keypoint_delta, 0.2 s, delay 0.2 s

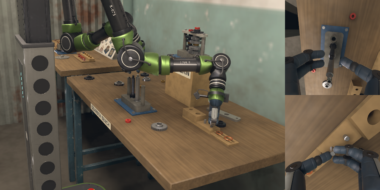R 291 503 1135, 0 100 0, 23 0 97, 1, tips 0 -10 129, 12 11 131, -12 7 130. L -31 376 1413, -7 100 2, 89 5 45, 32, tips 0 25 130, 12 -24 131, -12 -24 130. Base. Camera 529, 1 32 95, 100 -3 0

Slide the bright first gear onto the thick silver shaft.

R463462522506501508497500500t500502499i500497499m500501500 L509515566510500502501502498t500500500i500500500m500500500 B500500500
